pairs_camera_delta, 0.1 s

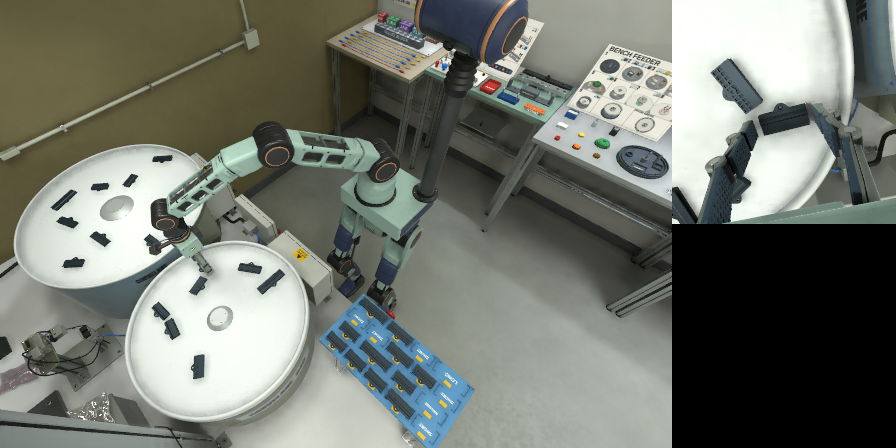R -455 134 1114, 2 57 82, -73 -55 40, 75. Base. Camera 1011, -3 -57 -82

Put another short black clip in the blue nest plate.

position x=+0 y=+4 z=+5 | base forward=+0 left=+0 turn_left=+0.0
